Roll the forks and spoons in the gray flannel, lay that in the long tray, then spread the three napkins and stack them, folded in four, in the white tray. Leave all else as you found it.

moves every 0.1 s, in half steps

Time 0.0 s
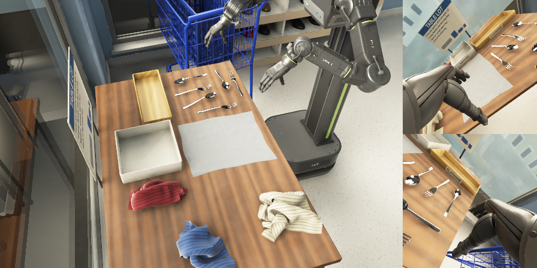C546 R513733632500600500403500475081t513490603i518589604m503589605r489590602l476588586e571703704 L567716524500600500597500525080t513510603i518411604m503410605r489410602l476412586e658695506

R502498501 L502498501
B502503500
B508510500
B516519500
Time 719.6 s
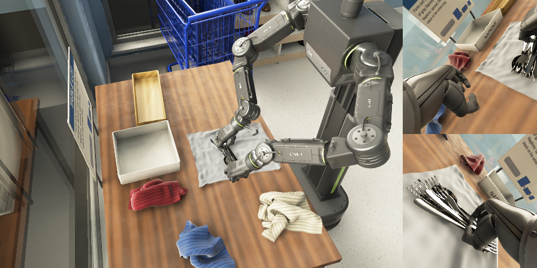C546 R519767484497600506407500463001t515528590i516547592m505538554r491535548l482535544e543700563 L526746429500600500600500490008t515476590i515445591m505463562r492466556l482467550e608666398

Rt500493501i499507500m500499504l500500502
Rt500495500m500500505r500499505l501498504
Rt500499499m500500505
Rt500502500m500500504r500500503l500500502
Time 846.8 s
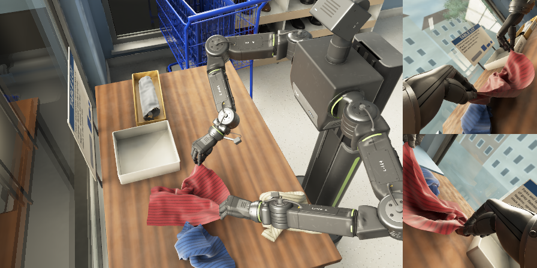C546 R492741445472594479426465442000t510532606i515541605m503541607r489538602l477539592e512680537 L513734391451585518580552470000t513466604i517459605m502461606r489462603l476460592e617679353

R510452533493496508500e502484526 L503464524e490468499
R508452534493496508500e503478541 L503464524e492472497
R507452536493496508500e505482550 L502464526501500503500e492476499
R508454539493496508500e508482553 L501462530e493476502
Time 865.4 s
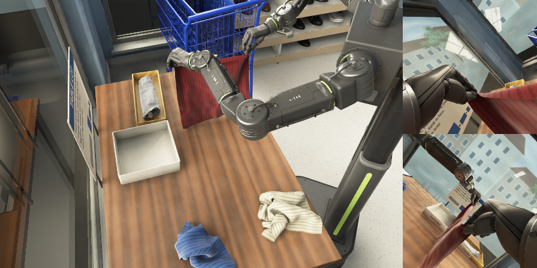C546 R541683538454586480421450464000t510532606i515544606m503541607r489538602l477539592e629636609 L470683520457582537562557446000t513466604i517459605m502460607r489462603l476460592e534664422

R506506498499498498500 L500506494
R507512495501496497500 L502512493
R508518493500492496500 L503518490
R508524488502490495500 L505526485
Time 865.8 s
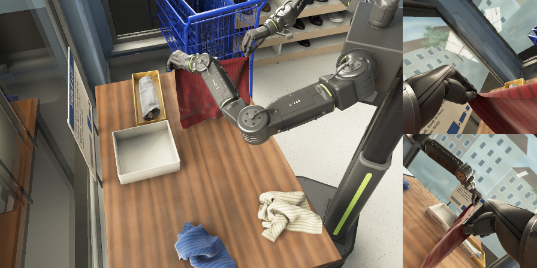C546 R542686538456587479422451462000t511533606i515544606m503541607r489538602l477539592e628636609 L470686519457582537563557447000t513466604i517459605m502460607r489462603l476460592e536670422

R510530483502488495500e483498494 L505528479
R511530474504488494500e475500491 L506530472
R513530467504488494500e473500491 L508528467500500500500
R515526462502488495500e469506486 L512526459497500499500
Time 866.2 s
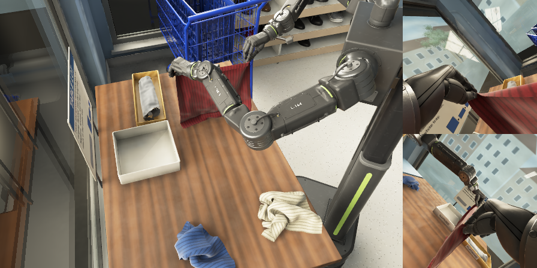C546 R543691533460589477423454456000t511533606i515544606m503541607r489538602l477539592e625637608 L471691515457582537563557447000t513466604i517460605m502460607r489462603l476460592e538672419

R515524457502488495500 L512524454
R517524455502488495500 L513524452497498499500
R516524453504488494500 L512524454497500499500
R517526455503488497500 L512524454
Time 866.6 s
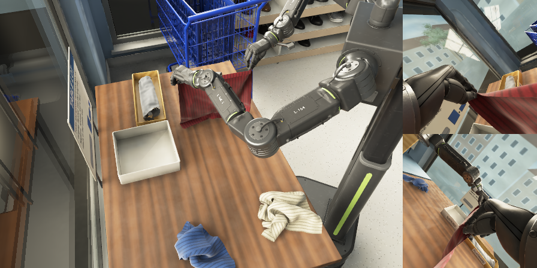C546 R545695526464590476425457450000t511533606i515544606m503541607r489538602l477539592e619638605 L473695507458583536563555446000t513466604i517459605m502460607r489462603l476460592e540673412

R517526455503490497500 L511526453497500499500
R517530455502492495500 L513528452497500497500
R517532455 L513532452
R517538455502498495500 L512536454497500497500
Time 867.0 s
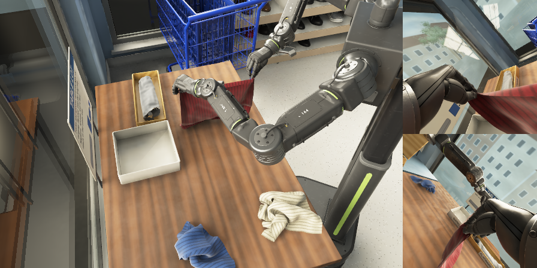C546 R547700519467591476426460447000t511533606i515545606m503541607r489538602l477539592e613641603 L475700499459584535564554445000t513466604i517459605m502460607r489462603l476460592e544673406

R517540455503500497500 L512540454497500497500
R517542455503500497500 L512542454497500497500
R517544455503502497500 L512544454497500497500
R518546454 L514544454497500497500
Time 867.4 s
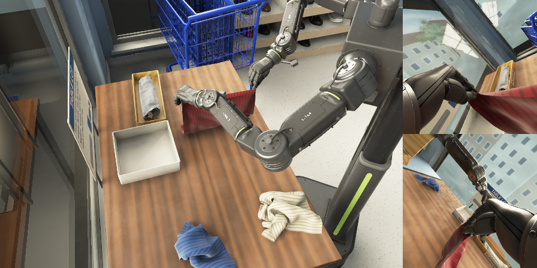C546 R548707512469592478425462446000t511533606i515545606m503541607r489538602l477539592e607647599 L476707493461586534565552444000t513466604i517459605m502460607r489462603l476460592e547674401

R518544454503502497500e464542469 L514544454496498495500
R518544454502502495500e463536467 L512542454
R517544455e465536465 L512542454495500498500
R517544455500502496500 L512544454495500498500
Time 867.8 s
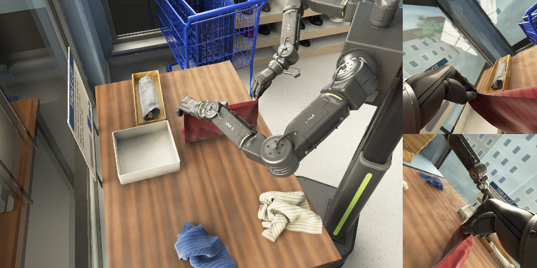C546 R551715503471593480423464447000t511533606i515545606m503541607r489538602l477539592e601654594 L479715485463587532567549444000t513466604i517459605m502460607r489462603l476460592e551674396

R517544455501502497500 L512544454494500496500
R518544454503502497500 L512544454
R517544455503502497500 L514544454497500497500
R517544457503504497500 L515542456497500497500
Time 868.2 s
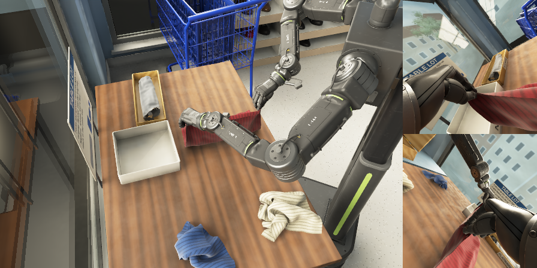C546 R552723496472594481422467447000t511533606i515544606m503541607r489538602l477539592e596662587 L481723477465589530568546443000t513465604i517459605m502460607r489462603l476460592e554674393

R517544457 L513542456497500497500
R517544457503502497500e479538457 L513542456496500495500
R517544455502502495500e480538454 L513544456
R517544455e481538452 L512544454495500498500
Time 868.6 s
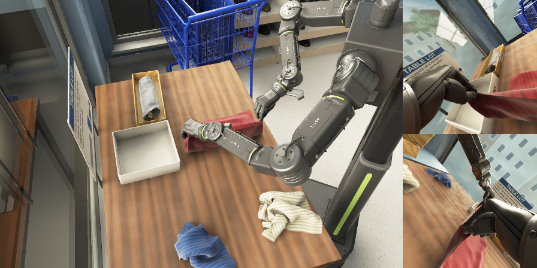C546 R554730489474595483420469448000t511533606i515544606m503541607r489538602l477539592e593669580 L482731470468590529569543442000t513465604i518459605m502460607r489462603l476460592e557675390

R518546454500502496500e491550456 L512544454495500498500
R519546456501502497500e503562458 L515542456495500498500
R517544457503502497500e507562458 L515542456497500497500
R517544457503504497500e504554455 L515542456497500497500
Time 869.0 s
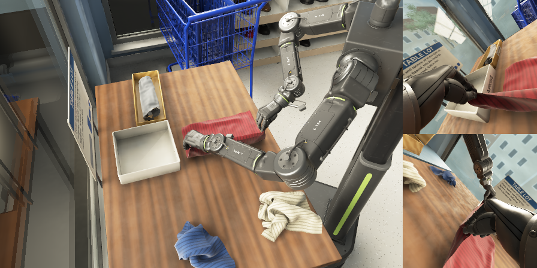C546 R556738481476596485419471449000t511533606i515544606m503541607r489538602l477539592e592678573 L485738462469591527569541441000t513465604i518459605m502460607r489462603l476460592e560676388

R517544455 L513542456496500495500
R517544455503502497500e505550453 L512544454494500496500
R517544457503502497500e515556456 L512544454
R517544457502502495500e517554455 L513544456495500498500
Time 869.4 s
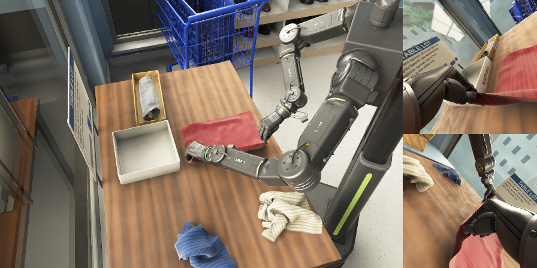C546 R558746474477596487418474450000t511533606i515544606m503541607r489538602l477539592e593687565 L486746455472593525570538440000t513465604i518459605m502460607r489462603l476460592e562677386

R517544457 L513542456497498497500
R517544457501502497500 L513542456497500497500
R517544455501502497500 L513542456497500497500
R517546457503504497500 L513544456495500498500
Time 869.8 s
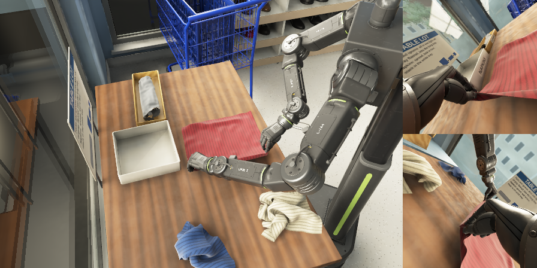C546 R560753466479597488417476451000t511533606i515544606m503541607r489538602l477539592e595694557 L488753447474594523571535439000t513465604i518459605m502460607r489462603l476460592e565679385

R517544455e524546447 L513542456495500498500
R517544457503502497500e536552449 L513542456494500496500
R517542457502502495500e543554451 L513540456
R516538459e546548452 L512536459496500495500
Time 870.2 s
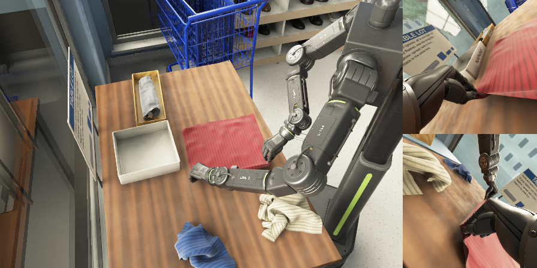C546 R562761459481598490415479451000t511533606i515544606m503541607r489538602l477539592e600702549 L490761440476595521572532438000t513465604i518459605m502460607r489462603l476460592e566681385

R515534462503502497500e544544453 L512532461496500495500
R514526464e536534456 L511524463494500496500
R513520467503502497500e529528459 L511518468494500496500
R512516471e525520464 L508512471
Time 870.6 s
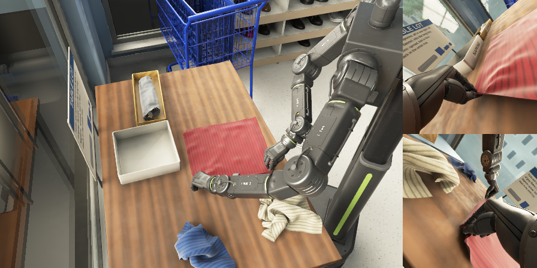C546 R563765453483598491415481452000t511533606i515544606m503541607r489538602l477539592e606708541 L492765434479596519573528438000t513465604i518459605m502460607r489462603l476460592e567681385

R511512474500500496500e522516468 L508510476497500497500
R512510480e520514475 L505506481497500497500
R509508486501500497500e518512480 L505504485
Re515510488
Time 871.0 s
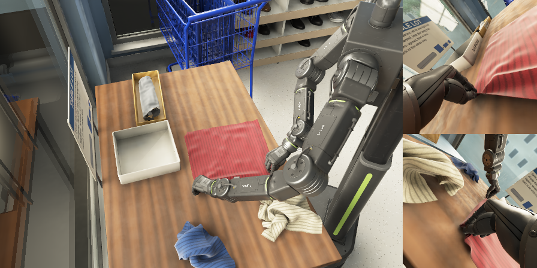C546 R564766449484598491414482452000t511533606i515544606m503541607r489538602l477539592e609710537 L493767431480597517573526437000t513465604i518459605m501460607r489462603l476460592e567681385

hold
hold
hold
R503500503 L499496503
R505496507e510506505 L500492504
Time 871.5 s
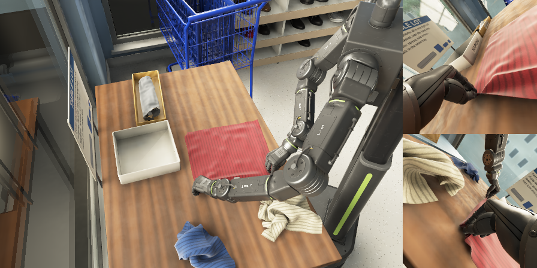C546 R564766449485598492414482452000t511533606i515544606m503541607r489538602l477539592e610711536 L493767430481597517574526437000t513465604i518459605m501460607r489462603l476460592e567680385

R503490512500500500500e514510509 L497484510501500502500
R502482516e518512514 L497474514501500504500
R502470521499500503500e521512520 L497464520502500506500
R501464525e526512522 L498456527505500507500
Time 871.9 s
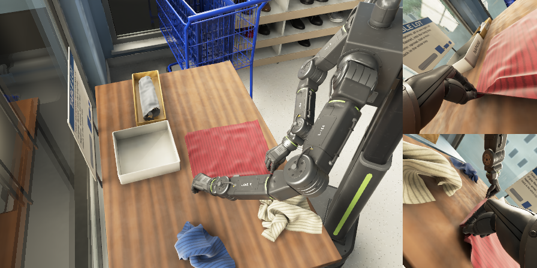C546 R564764451484598491414482452000t511533606i515545606m503541607r489538602l477539592e613713538 L492764432480596518573527438000t513465604i518459605m501460607r489462603l476460592e567679384

R500458528499502503500e530514522 L496450529505500507500
R499458530499502503500e530514522 L495450532505500507500
R498458533499504503500e520510524 L494450535505500507500
R497460536499504503500 L493452537505500507500
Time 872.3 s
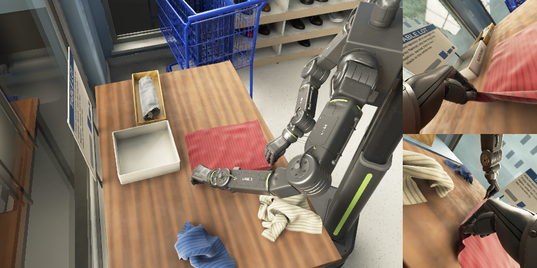C546 R563757456483598491414481453000t511533606i515545606m503541607r489538602l477539592e617715542 L492756437476595520572531439000t513465604i518459605m501460607r489462603l476460592e568677382

R496462540499506503500 L494454539505500507500
R496466545499508503500 L492456544505500507500
R497470546499510503500 L491460549
R496472551499512503500 L491462553504500505500
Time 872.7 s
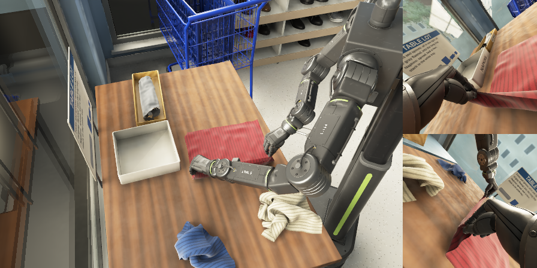C546 R562751462481598491412479457000t511533606i515545606m503541607r489538602l477539592e618715548 L490750444474594523572535439000t513465604i518459605m501460607r489462603l476460592e567676382

R497474553501514502500 L492466555504500505500
R497476553501514502500 L490466558504500505500
R497476553501514502500 L490468558504502505500
R497476553499514503500 L490466558504502505500
